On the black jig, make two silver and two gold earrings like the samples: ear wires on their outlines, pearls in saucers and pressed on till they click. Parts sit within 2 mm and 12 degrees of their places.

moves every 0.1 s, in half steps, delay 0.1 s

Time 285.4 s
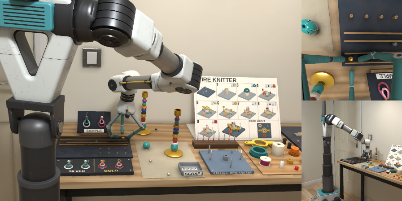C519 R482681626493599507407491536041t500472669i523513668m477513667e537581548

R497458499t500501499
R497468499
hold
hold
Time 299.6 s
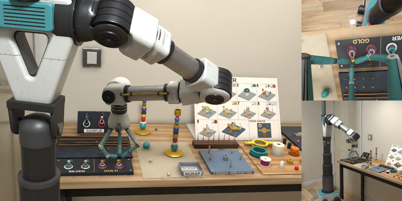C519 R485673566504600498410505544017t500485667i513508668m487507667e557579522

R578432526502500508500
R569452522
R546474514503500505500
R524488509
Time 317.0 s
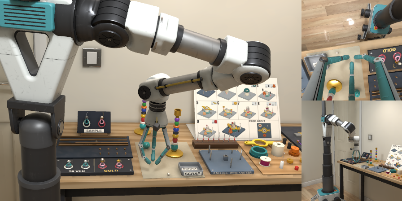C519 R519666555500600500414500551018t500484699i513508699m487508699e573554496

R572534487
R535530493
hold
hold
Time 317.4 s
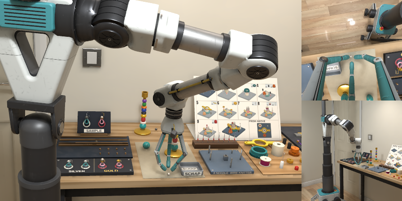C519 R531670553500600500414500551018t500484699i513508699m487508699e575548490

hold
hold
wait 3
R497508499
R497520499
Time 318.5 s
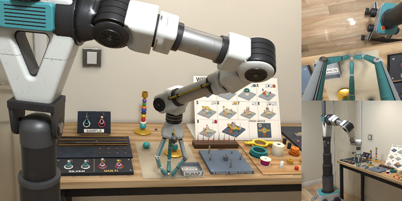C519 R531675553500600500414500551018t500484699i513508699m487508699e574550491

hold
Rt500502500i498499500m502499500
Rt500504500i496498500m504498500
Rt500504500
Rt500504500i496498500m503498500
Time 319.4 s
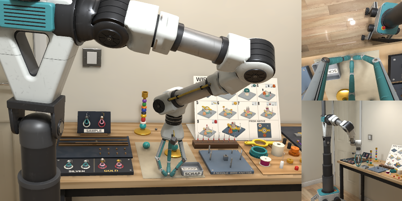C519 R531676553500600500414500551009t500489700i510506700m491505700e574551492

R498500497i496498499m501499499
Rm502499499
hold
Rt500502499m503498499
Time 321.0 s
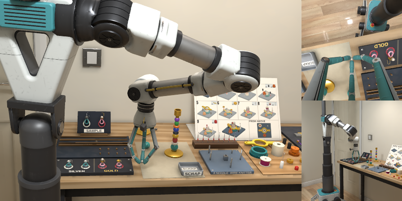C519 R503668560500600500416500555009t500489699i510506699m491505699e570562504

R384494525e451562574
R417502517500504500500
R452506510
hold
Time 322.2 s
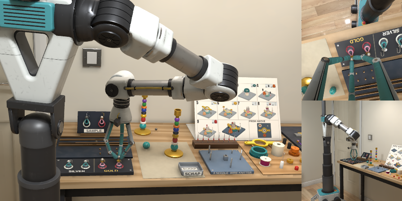C519 R484668565500600500418500557009t500489699i510506699m491505699e560575519

R496510498
R496512498
R497510499
R497506499
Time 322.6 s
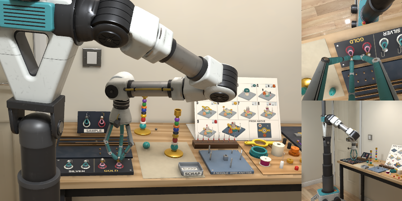C519 R483669565500600500418500557008t500489699i509505699m492505699e559576519

hold
hold
hold
Rt500503499i496497498m503498499
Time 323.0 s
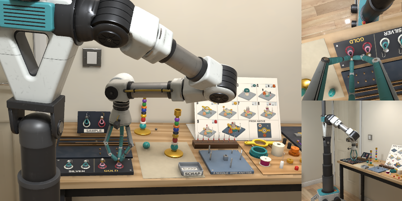C519 R483670565500600500418500557008t500489699i509505699m492505699e559576519

Rt500501500i499499500m501499500
Rt500499500i501500500m499500500
Rt500498500i501501500m499501500
Rt500498500i502501500m498501500
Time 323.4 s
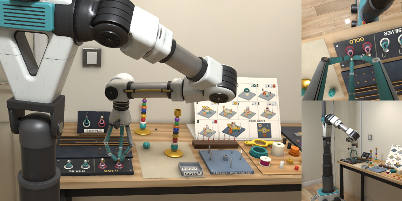C519 R483670565500600500418500557010t500488700i510506700m491505699e559576519

hold
R497496499
R497488499t500499500m499501500
R497480499t500503500i497498500m502498500
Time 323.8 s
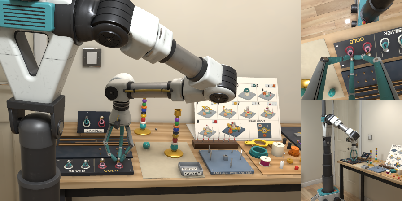C519 R483670565500600500418500557013t500487699i512507700m489506699e559577519

R499482498t500505500i495497500m504498500
Rt500505500
Rt500505500i495497500m504498500
Rt500505500i495497500m504498500
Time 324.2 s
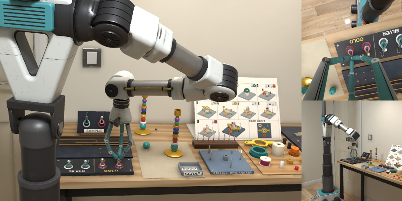C519 R483668565500600500418500557004t500491700i507504700m493505699e560576519

Rt500505500m504498500
Rt500501499i498499499m501499499
R497506499t500508497i489494495m510494496
R497514499t500509497i488493495
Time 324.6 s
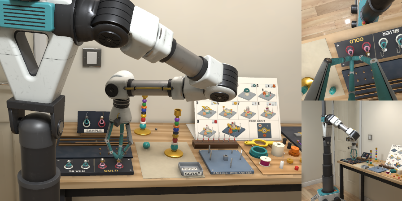C519 R483668565500600500418500557000t500494700i505503700m494504700e560576519

R496520498t500510497i488493495m511493496
R499522498t500508497i489494496m509495496
R499522498
hold
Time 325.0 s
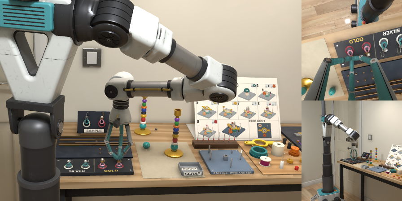C519 R483669565500600500418500557000t500494699i505503700m495503699e559576519

hold
hold
R501504497
R501490497
R499474498
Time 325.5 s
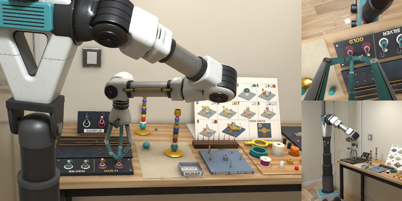C519 R483669565500600500418500557000t500494699i505503700m495503699e559576519

R497456499502496499500
R495434496502486499500t500503499i495497497m505497498
R497420499502474499500t500495500i503501499m498501500
R522414522500472500500t500490500i508504499m492504500
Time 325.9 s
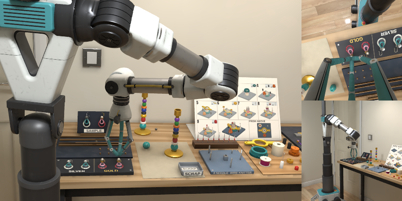C519 R483664565500600500417500555000t500495699i504503700m495503699e560574520

R551418551500476500500t500491501i508505500
R582434579501488502500
R598450598501494502500
R601460610503488501500i501500500
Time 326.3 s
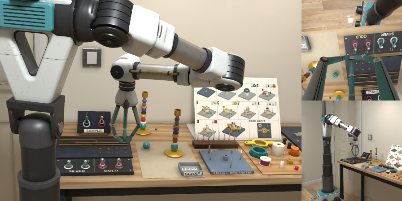C519 R491651573500600501410499544017t500485700i513508699m487507699e565564519

R591466618503474501500e509456515
R576472627503462501500
R561482634503456501500
R554498640504466500500
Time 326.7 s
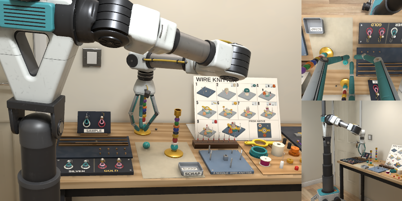C519 R504646589499600501406498534017t500485700i513508699m487507699e566559522

R550512647504482500500
R548522651504496500500
R546530652503502501500
R545536650503498501500e433518591
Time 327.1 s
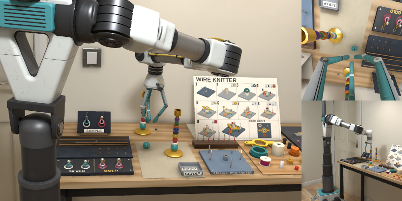C519 R513648612498600502402497521017t500485700i513508699m487507699e560560532

R542544645504488500500e424518595
R538550634505468497500e417516591
R530558620505452497500
R517570606505450497500
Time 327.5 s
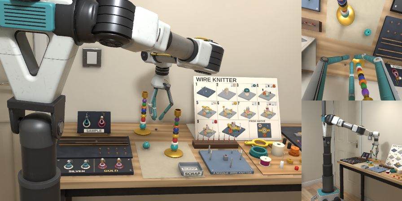C519 R520654636497600503401496515017t500485700i513508699m487507699e549563547

R504578593505458497500
R491574571
R485562549503490498500
R488540526503498498500
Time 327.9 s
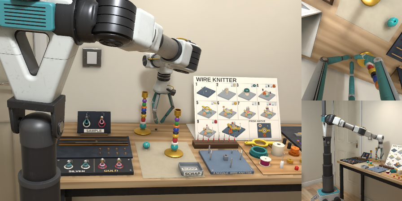C519 R522666652496600503400497492017t500485700i513508699m487507699e532567560

hold
hold
hold
hold
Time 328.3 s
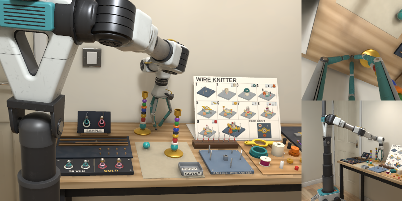C519 R520671656497600504400497491017t500485700i513508699m487507699e525570564

hold
hold
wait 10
R495504496495500496500
R495510496491500493500
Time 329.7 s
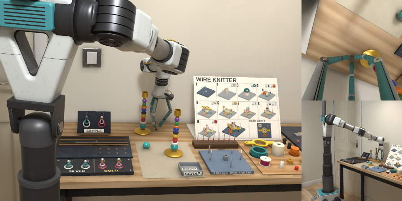C519 R520671656497600505400497491017t500485700i513508699m487507699e525570564

R493522497491500493500
R495528496
R497522495
hold
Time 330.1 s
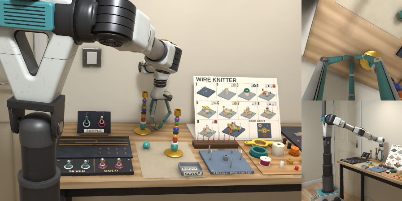C519 R520675656500600501400500491017t500485700i513508699m487507699e518571567

R498502497
Rt500504499i498499500m502499500
Rt500506499i496498500m503498500
Rt500505500i496498500m503498500
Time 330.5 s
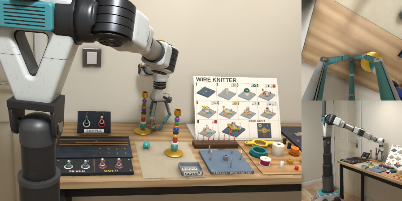C519 R520676655500600500400500491016t500486700i513507699m487507699e516571568

Rt500504500i496498500m503498500
Rt500504500i496498500m504498500
Rt500502499i497498499m503499499
hold
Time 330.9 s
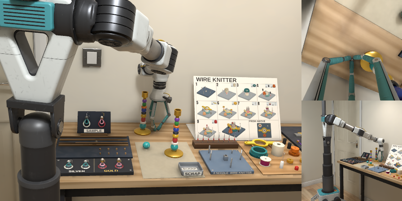C519 R520676655500600500400500491009t500491700i511506700m490506700e516571568

Ri496498498m503498498
hold
Rm503499499
hold
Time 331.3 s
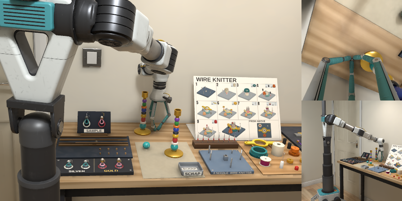C519 R520676655500600500400500491009t500491699i510506699m490505699e516571568

hold
R499484494
R499466491
R502436487
R502408480500502500500e577460477
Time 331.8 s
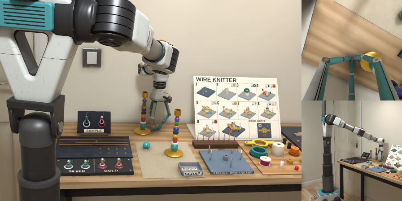C519 R520675655500600500400500491009t500491699i510506699m490506699e518571567

R503380470500506500500
R504364460498514501500
R505368446498532501500
R502384433498552501500
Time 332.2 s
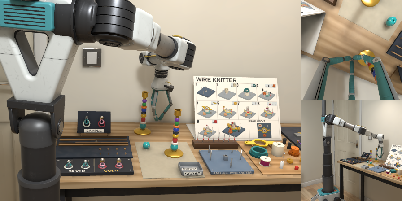C519 R521659652500600501400501494009t500491699i510506699m490506699e533564562

R497416420498572501500
R489446411498582501500e570486435
R476472393498576501500
R461486381500562500500
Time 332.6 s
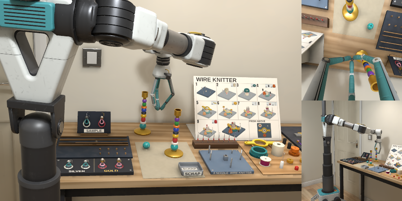C519 R521644641500600501404500526009t500491699i510506699m490506699e546559552

R443496366498536501500
R430502360498512501500
R420506359498492501500
R413508363498480501500e534502445
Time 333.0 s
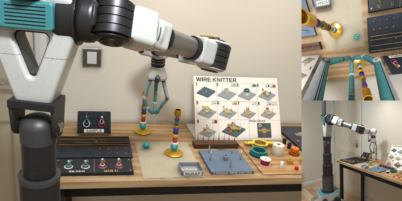C519 R515643622500600501413500550009t500491699i510506699m490506699e556560540

R406508370498470501500
R400506380498462501500
R394508389498456501500
R390510398498452501500
